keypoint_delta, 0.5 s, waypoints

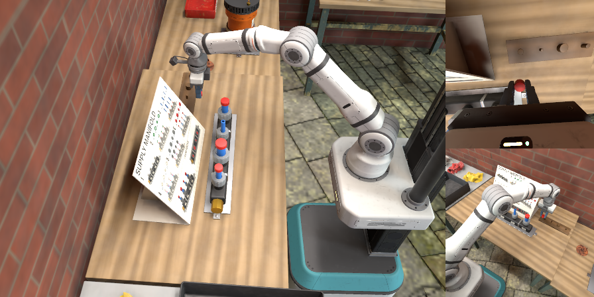R -82 1162 1211, 1 100 0, 7 0 100, 22. Base. Camera 1276, 1 78 63, 100 -1 0

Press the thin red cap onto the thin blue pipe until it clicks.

R542442374500499508499499491 B500500500
